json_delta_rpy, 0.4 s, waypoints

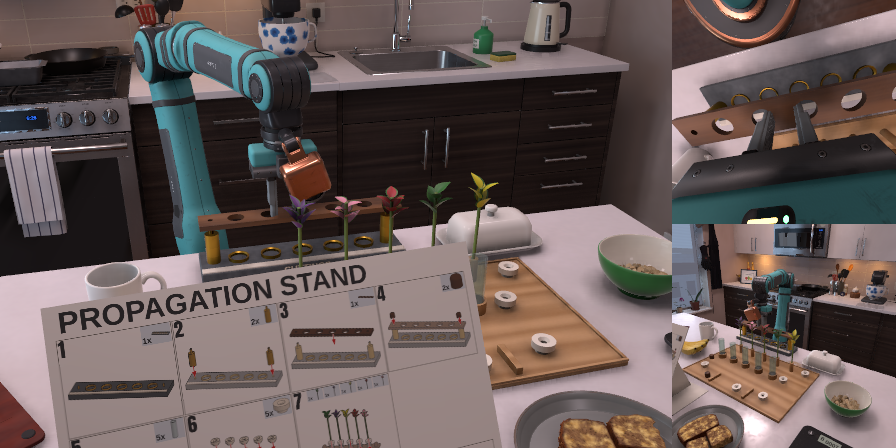R 400 152 106, 0 0 -100, -10 99 0, 27. Camera 1488 79 582, -90 14 -42, 15 99 -1

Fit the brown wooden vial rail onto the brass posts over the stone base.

{"arm": {"position": {"x": -0.2, "y": 0.2, "z": -5.5}, "rotation": {"roll": 0.1, "pitch": 0.0, "yaw": 0.0}, "grip": 0.00}}
